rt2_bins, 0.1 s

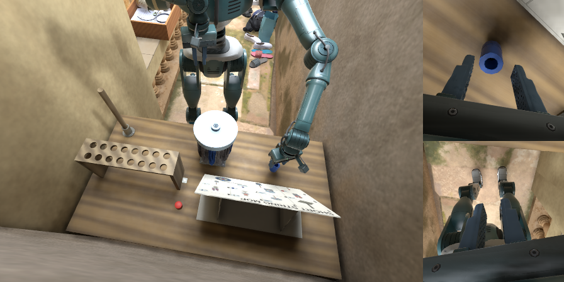R 277 -62 355, -1 0 -100, 14 -99 0, 20. L 572 262 71, 0 0 -100, 24 -97 0, 49. Base. Camera 885 -40 841, -48 3 -87, 2 100 2

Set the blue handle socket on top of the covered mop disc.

0 128 128 128 128 128 128 208 128 129 124 128 128 128 141 128 128 128
